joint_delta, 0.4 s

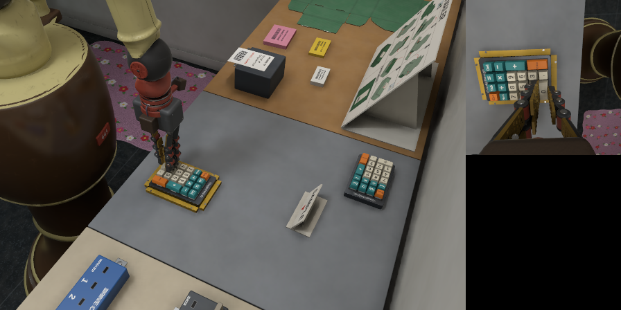R joints 6 4 55 110 0 12 94, 384 -36 50, 0 0 -100, -98 17 0, 15. Torso joints 290. Base. Camera 708 -622 779, -18 65 -74, 96 27 0

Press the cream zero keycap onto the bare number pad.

R500501501499500499499515 B500500500
